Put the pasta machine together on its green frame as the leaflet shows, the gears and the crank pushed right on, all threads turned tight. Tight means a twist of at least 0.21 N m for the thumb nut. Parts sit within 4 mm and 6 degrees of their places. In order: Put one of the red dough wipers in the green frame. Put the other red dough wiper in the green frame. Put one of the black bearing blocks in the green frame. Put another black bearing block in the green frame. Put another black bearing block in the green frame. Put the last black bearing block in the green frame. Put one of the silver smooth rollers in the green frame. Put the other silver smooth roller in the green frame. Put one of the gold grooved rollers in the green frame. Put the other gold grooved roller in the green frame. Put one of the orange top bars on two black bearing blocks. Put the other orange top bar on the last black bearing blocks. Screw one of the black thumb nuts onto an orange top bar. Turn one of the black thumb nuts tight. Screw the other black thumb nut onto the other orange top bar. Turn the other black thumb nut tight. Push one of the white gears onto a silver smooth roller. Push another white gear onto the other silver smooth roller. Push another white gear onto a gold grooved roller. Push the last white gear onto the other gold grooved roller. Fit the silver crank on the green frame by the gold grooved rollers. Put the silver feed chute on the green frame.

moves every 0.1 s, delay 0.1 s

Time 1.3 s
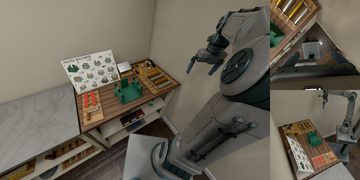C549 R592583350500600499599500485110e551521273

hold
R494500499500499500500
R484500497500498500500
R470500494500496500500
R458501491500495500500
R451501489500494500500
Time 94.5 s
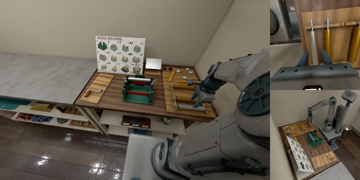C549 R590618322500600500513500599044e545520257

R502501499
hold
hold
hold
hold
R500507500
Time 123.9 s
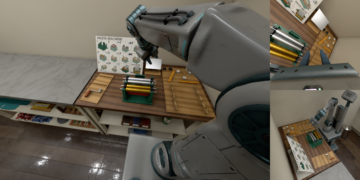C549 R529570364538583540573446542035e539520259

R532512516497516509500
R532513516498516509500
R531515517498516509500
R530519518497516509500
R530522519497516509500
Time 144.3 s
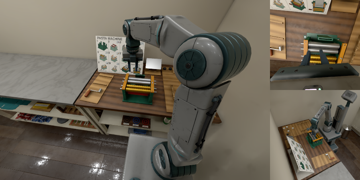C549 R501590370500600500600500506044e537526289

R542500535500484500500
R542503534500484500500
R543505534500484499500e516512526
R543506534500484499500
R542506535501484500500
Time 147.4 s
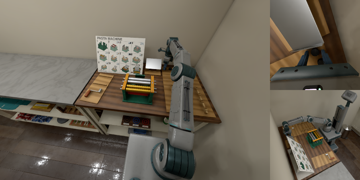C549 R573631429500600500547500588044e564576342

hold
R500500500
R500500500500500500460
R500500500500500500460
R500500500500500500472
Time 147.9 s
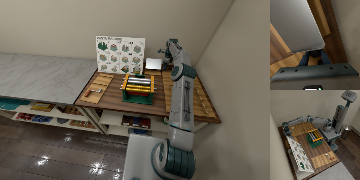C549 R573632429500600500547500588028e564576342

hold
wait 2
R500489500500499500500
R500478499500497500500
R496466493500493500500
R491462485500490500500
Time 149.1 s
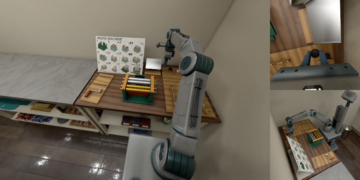C549 R565612415500600500523500597028e564553327

R474485453499484501500
R474485454499484501500
R474485454499484500500
R474484453499484500500
R474485453500484500500
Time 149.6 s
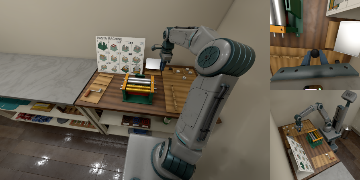C549 R550603388500600500490500599028e559531299

R475486454500484500500
R475487454499484500500
R475490455499485500500
R475494456499485501500
R479498463499488501500
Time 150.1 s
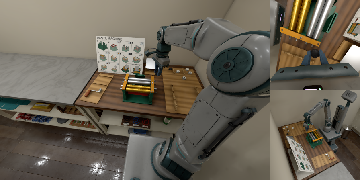C549 R537597365500600500464500593028e550523280

R485502473500491500500
R492503484500494500500
R496503492
R498502497499499500500
hold
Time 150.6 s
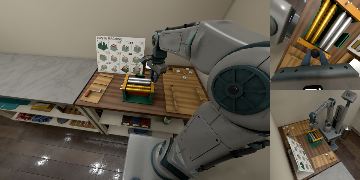C549 R530598352500600500451500587028e542520267

hold
hold
hold
R500502500
R499504500
R499505500
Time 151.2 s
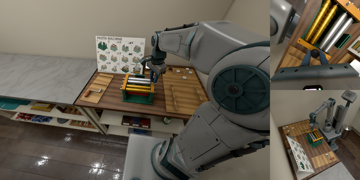C549 R530599352500600499451501587028e542520268

R500504500
R500504500
R500505500
R500504500
hold
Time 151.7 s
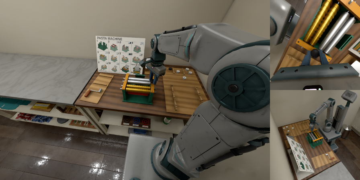C549 R530601352500600499450501587028e542520268

hold
R500501500
R500502500500503500500
R500501500500521500500
R500501500500542500500
R500501500500552500500
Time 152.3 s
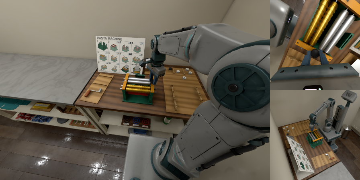C549 R530601352500600499461501592028e543520269

R500501500500554500500
R500501500500554500500
R500501499500554500500
R500501499500553500500
R500501499500553500500
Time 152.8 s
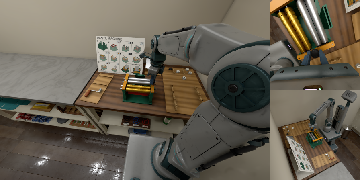C549 R530601352500600500554500584028e542520268

R500501499500554500500
R500501499500554500500
R500501499500553500500
R500501499499553500500
R500501499499554500500
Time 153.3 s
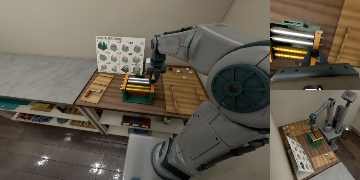C549 R530601352500600500600500492028e542520268

R500500499500554500500
R500500499500554500500
R499500499500554500500
R499500499500553500500
R499500499500553501500
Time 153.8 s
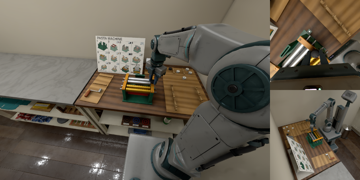C549 R530602352500600500548500412028e542520268

R499500499500554501500
R499500499499554500500
R499500500500553500500
R499500500500553501500
R499500500500554501500
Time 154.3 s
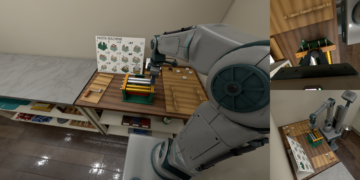C549 R530602352500600500462500407028e542520268

R499500500500550500500
R499500500500532500500
hold
hold
hold
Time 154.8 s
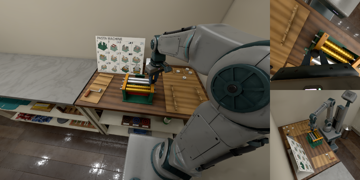C549 R530602352500600499413500452028e542520268

R500501500500500500511
R500501500500496500500
R500501500500476500500
R501500500500455500500
R501500500500445500500
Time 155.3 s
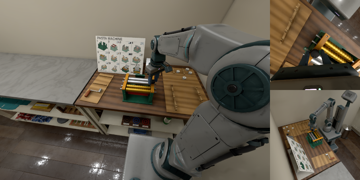C549 R530602352500600499420500440039e542520268

R500500500500444500500
R500500500500444500500
R500500500500443500500
R500500500500443500500
R500500500500443500500
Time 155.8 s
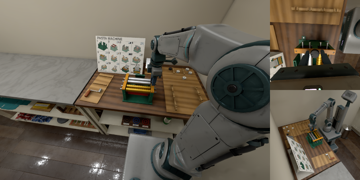C549 R530602352500600499510499401039e542520268

R501499500500443500500
R501499500500443500500
R500500500500443500500
R500500500500443500500
R500500500500443500500
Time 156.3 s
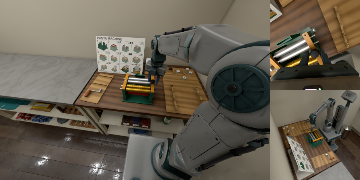C549 R530602352500600500591500459039e542520268

R500500500500443500500
R500500500500443500500
R500500500500443500500
R500500500500443500500
R500500500500443500500
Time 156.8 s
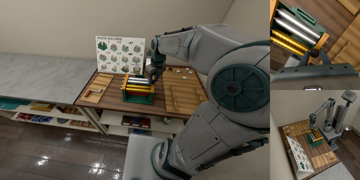C549 R530602352500600499574501567039e542520268

R500500500500443500500
R500500500500443500500
R500500500501444500500
R500500500501444500500
R500500500500443500500
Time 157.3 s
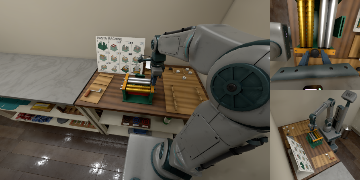C549 R530602352500600499490501599039e542520268

R500500500500443500500
R500500500500443500500
R500500499501447500500
R500500500500466500500
R501500500500487500500
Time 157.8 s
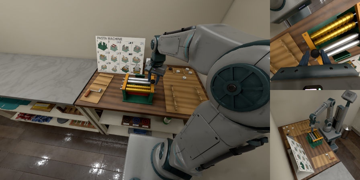C549 R530602352500600499410500543039e542520268

hold
R500500500500501500461
hold
R500500500500500500500
hold
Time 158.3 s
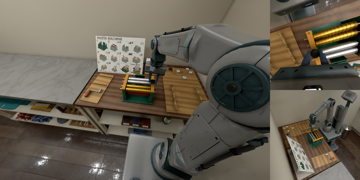C549 R530602352500600499405500533029e542520268

R501500500500504500500
R501500500500523500500
R501500500500544500500
R501500500500555500500
R501500500500557500500
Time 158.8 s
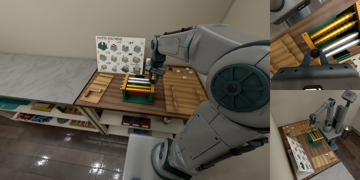C549 R530602352500600499421500561029e542520268

R501500500500557500500
R501500500500557500500
R501500500500557500500
R501500500500557500500
R501500500500557500500
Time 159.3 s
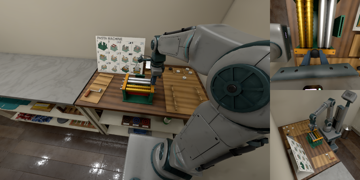C549 R530602352500600500513500599029e542520268

R501499500499557500500
R501499500499557500500
R501499500500557500500
R500499500500557500500
R500499500500557501500
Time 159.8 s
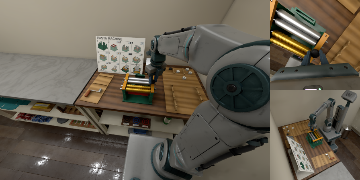C549 R530602352500600500592500538029e542520268

R500499500500557501500
R501499500500557500500
R500499500500557500500
R500499500500557501500
R500499500500557501500
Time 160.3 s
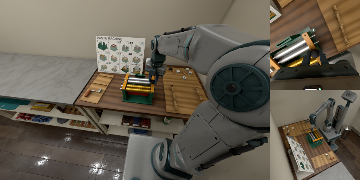C549 R530602352500600499579499439029e542520268

R500499500500557500500
R500499500500557500500
R500499500500557500500
R500499500500557500500
R500499500500557500500
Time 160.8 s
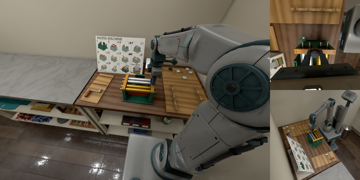C549 R530602352500600499487499401029e542520268

R500499500500557500500
R500499500500553500500
R500499500500534500500
R500499500500513500500
hold
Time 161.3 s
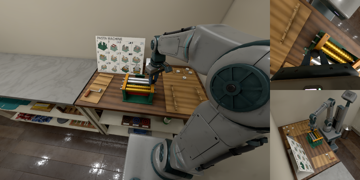C549 R530602352500600499414500450029e542520268

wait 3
R500498500
hold
hold
R500498500500500500510
hold
hold
R501501500
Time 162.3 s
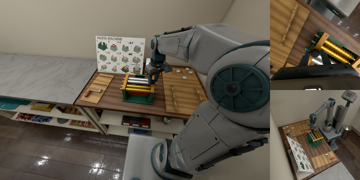C549 R530602352500600499413500451039e542520268

R501501500500488500500
R500501500500465500500
R500500500500449500500
R500500500500444500500
R500500500500443500500
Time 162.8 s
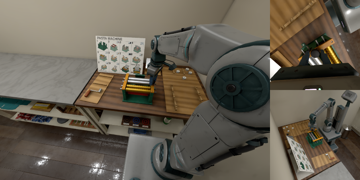C549 R530602352500600499459499409039e542520268

R500500500500443500500
R500500500500443500500
R500500500500443500500
R500500499500443500500
R500500499500443500500
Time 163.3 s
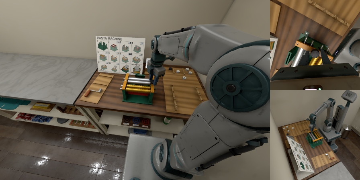C549 R530602352500600499550500413039e542520268

R500499500500443500500
R500500501500443500500
R500500500500443500500
R500500500500443500500
R500500500500444500500
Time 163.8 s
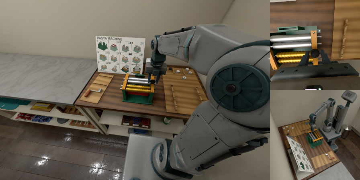C549 R530602352500600499599500510039e542520268

R500500500500444500500
R500500500500443500500
R500500500500443500500
R500500500500443500500
R500500500500443500500
